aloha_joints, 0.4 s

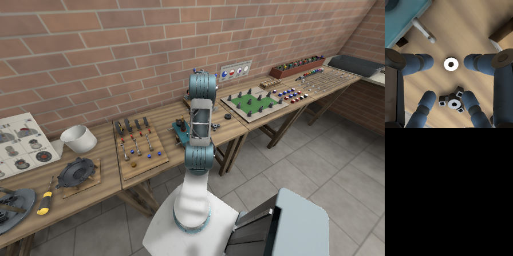R joints 64 -7 25 94 0 62 57, 352 -495 954, 0 0 -100, -41 -91 0, 65, tips 0 -42 157, 42 0 157, 0 42 157, -42 0 158. Torso joints 585. Base. Head -54 46. Camera -14 97 1558, 40 -56 -72, -81 -58 0
[1.119, -0.116, 0.429, 1.638, 0.003, 1.079, 0.990, 0.41, 0.000, -0.042, 0.157, 0.042, 0.000, 0.157, 0.000, 0.042, 0.157, -0.042, 0.000, 0.158, 0.585, 0.000, 0.000, 0.000, -0.946, 0.810]

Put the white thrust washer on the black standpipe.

[1.149, -0.120, 0.476, 1.679, 0.006, 0.985, 0.872, 0.41, 0.000, -0.043, 0.157, 0.043, 0.000, 0.157, 0.000, 0.043, 0.157, -0.042, 0.000, 0.157, 0.585, 0.000, 0.000, 0.000, -0.945, 0.810]
